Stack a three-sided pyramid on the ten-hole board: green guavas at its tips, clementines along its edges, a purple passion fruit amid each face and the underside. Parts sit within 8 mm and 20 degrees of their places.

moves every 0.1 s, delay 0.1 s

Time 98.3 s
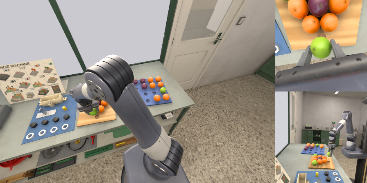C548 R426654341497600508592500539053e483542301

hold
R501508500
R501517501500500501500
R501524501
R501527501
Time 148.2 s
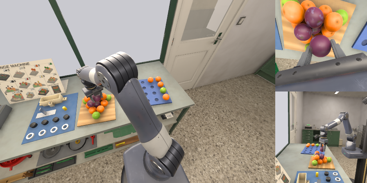C548 R430645361500600500575500566053e486545311

R501527500
R501523500
R502516500
R502508500
R501504500500500500510
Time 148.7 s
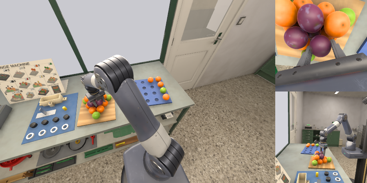C548 R431657361500600500575500566053e482549314

R501501499500500500508
hold
hold
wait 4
R502499500
hold
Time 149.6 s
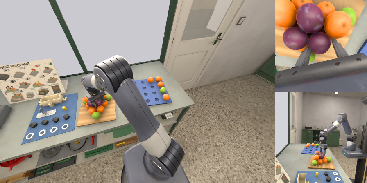C548 R430658361500600500575500566061e482550314

R502499500
hold
hold
R501492500
R503483500
R509474505
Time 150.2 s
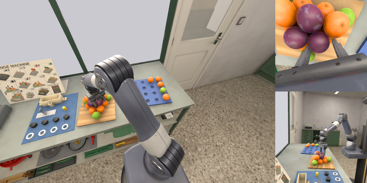C548 R431656362500600500575500566061e482549314

R517469511500500501509
R529476520501499501500
R540487528502498501500
R546496532502498501500
R546501532501498501500
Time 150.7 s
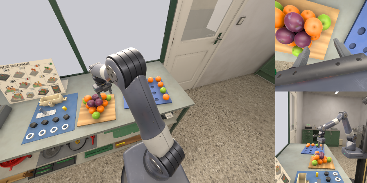C548 R445645372498600502574500567070e492544314

R546502532501498501500
R546503532502499501500
R546504532502499501500
R545504532502498501500
R545504533502498502500
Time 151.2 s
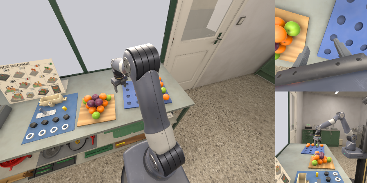C548 R470647390495600504572501570070e503544321

R545504532502499502500
R545503531502499501500
R545503531502498501500
R545504532502498501500
R546504533502498501500
